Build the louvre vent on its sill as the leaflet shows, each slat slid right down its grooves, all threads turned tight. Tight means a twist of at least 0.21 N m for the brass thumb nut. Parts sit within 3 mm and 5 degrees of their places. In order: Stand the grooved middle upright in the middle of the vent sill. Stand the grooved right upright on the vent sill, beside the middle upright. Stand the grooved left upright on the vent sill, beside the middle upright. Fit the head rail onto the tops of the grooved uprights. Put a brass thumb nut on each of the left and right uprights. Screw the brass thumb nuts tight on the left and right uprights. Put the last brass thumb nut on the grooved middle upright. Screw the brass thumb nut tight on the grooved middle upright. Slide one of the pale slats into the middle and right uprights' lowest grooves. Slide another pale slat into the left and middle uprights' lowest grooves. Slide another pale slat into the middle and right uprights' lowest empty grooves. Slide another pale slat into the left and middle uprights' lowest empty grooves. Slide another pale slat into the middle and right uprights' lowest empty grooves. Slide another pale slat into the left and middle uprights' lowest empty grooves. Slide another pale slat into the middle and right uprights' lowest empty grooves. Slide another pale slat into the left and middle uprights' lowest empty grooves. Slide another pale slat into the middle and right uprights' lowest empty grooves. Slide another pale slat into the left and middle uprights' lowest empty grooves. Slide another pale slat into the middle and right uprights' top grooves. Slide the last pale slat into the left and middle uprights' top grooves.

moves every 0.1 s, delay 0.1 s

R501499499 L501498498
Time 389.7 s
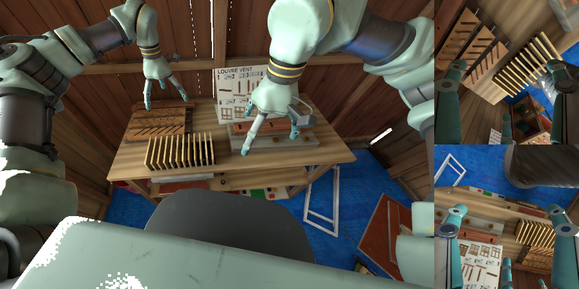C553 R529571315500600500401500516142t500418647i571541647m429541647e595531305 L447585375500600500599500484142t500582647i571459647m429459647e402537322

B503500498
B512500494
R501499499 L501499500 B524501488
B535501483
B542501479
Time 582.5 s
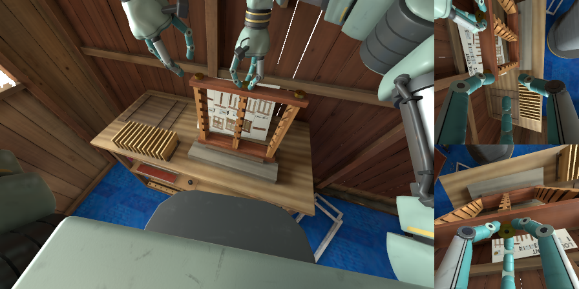C553 R523564363501600499457501590024t500480647i521505646m488513645e567514309 L473543352532591527513524404048t500532647i528484647m472484647e394508305

R500499498500492500500i467492482m516475484
Ri466493482m517480485
Ri466493481m519484486
Ri466490480m520486486
Rm521487485
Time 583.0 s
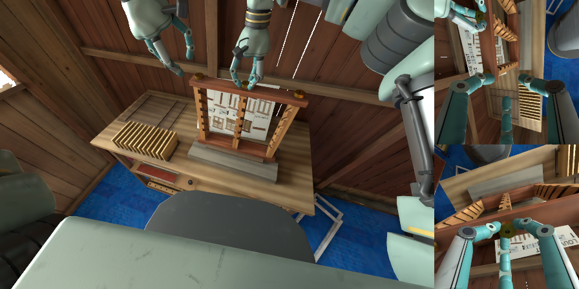C553 R523564364501600500455501590023t500481646i521508646m484505645e567514309 L473543352532591527513524404048t500532647i528484647m472484647e394508305

Rt500515493i478491489m515491492 L499501499500499500500t500493500i495503500m505503500
R499498498t500504498i494498498m504497498 L492509500498497500500i494503500
R499497498t500499500i501500500m499500500 L482519502496493500500t500492498i490506497m510506497
R499497498t500498500i501501500m498500500 L471531504493486499500t500496500i497502500m504502500
R500494498t500497500i502502500m497501500 L464539506490480499500t500496500i497502500m503502500
R500487497t500495500i504504500m496503500 L460544506487474500500i498501501m502501501
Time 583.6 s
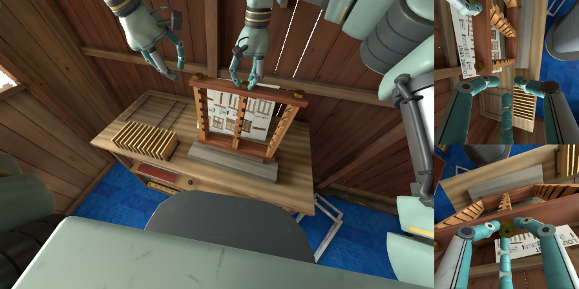C553 R523563364501600500456501590028t500478647i523508647m481507646e567514309 L466551353529592525524518405031t500523646i520488646m480488646e390511304

R506479495t500489499i506506500m490508500 L459545507486470500500t500497499i497502499m504502499
R520476489t500491500i504506500m492508501 L459546507486466501500t500488495i486508493m515509493
R536477482t500495500 L460546507486464502500t500499500i499501500m501501500
R547481475m498503501 L461545507486463503500t500494498i492504497m507504497
R553484472i500501500 L461545507487462504500t500506503i506497504m493496504
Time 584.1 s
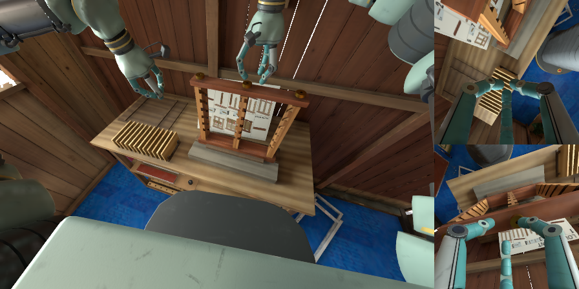C553 R531555360501600500456501590048t500468647i528515647m472515646e572509305 L448572356519597516567499426014t500516645i513493644m488493644e384522302

R554486470m500501500 L459546507488462504500
R554487470i500501500 L458546507489463505500
R553487471 L458546507491465505500
R553487471 L459545507492468505500i501499500
R554486471 L461544507494472505500
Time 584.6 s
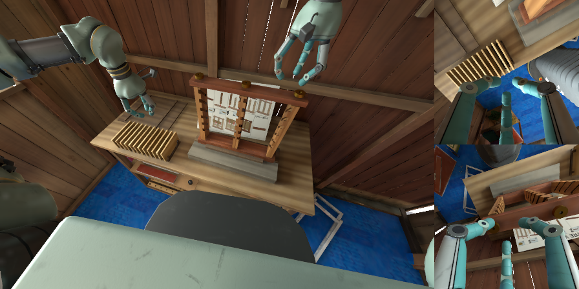C553 R554549348500600500456500590048t500467647i528516647m472516647e594505294 L428594360506600505597495475024t500520647i518490647m482490647e380531302

R554487471 L464540506495476505500
R552487472 L472531505497484504500e502511505
R547489475 L481520503499491503500
R537490480 L491510501500496501500
R525494486
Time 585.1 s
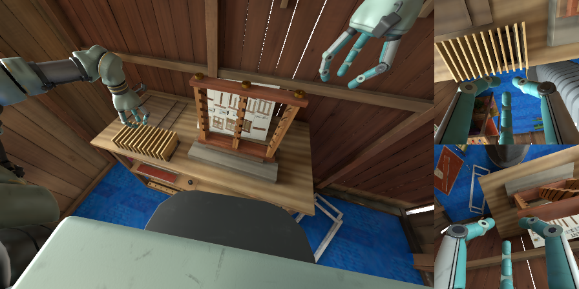C553 R575544337500600500456500590048t500467647i528516647m472516647e611503279 L415608362500600499600500503025t500521647i518490646m482490647e378538303

R513496492
hold
hold
hold
hold
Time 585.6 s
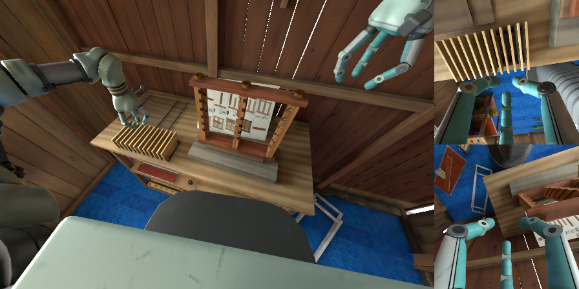C553 R581543334501600500456501590048t500467647i528516647m472516647e615502274 L414610363500600500600500504025t500521647i518490646m482490647e378538303

B499501498
B493505488
B485513471
B476521453
B469528440
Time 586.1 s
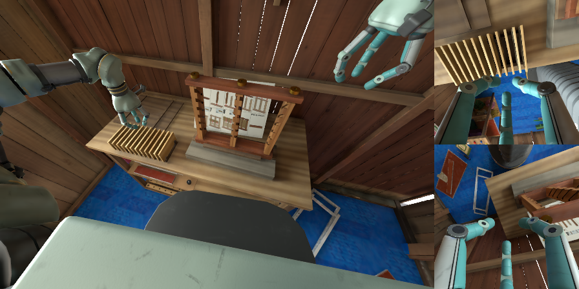C553 R581544333500600499456501590048t500467647i528516647m472516647e613502276 L414610362500600500600500504025t500521647i518490646m482490647e376538300

B464532433
B464533431
B466530435
B472525445
B480518460
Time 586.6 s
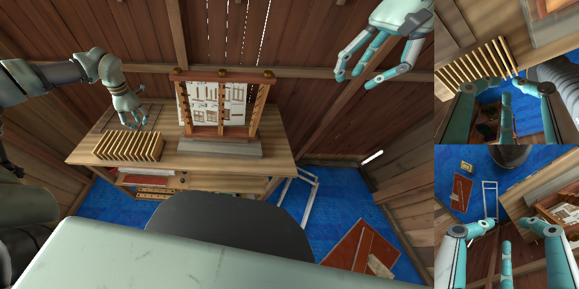C552 R581542334501600500456500590048t500467647i528516647m472516647e616502280 L414609363500600500600500504025t500521647i518490646m482490647e379538303

B490509479
hold
hold
hold
hold
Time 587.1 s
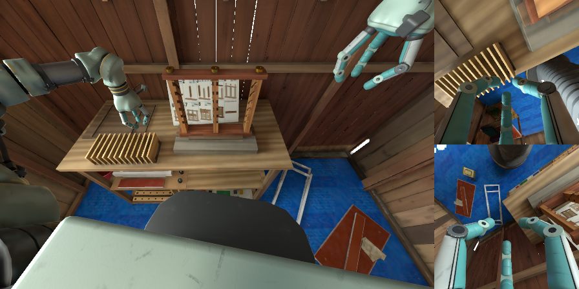C553 R582544335500600499456501590048t500467647i528516647m472516647e614503274 L414610363500600500600500504025t500521647i518490646m482490647e378538303

hold
hold
hold
hold
hold
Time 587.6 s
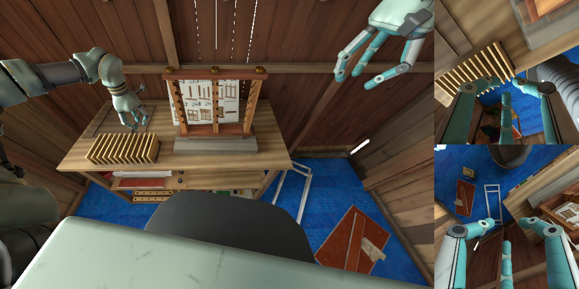C553 R581543334501600500456501590048t500467647i528516647m472516647e615502275 L414609363500600500600500504025t500521647i518490646m482490647e378538303

hold
hold
hold
R500501498 L500501498
R500508499e498509503 L500507499e503509503
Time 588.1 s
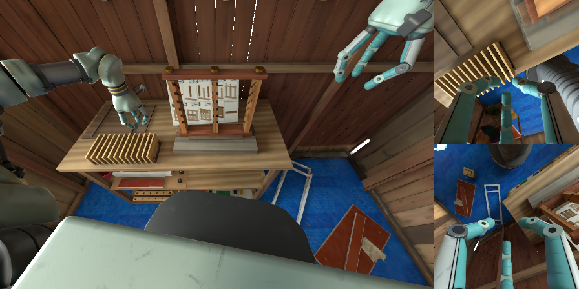C553 R581543334501600499456501590048t500467647i528516647m472516647e614502274 L414610363500600500600500504025t500521647i518490646m482490647e378538303

R501517499e498518503 L501516499e503518503
R501526499e499527503 L501525499e503526503
R501529499e500530503 L501529499e502529503
R500528499e500529503 L501528499e502528503
R500525498e499526503 L500525499e502526503
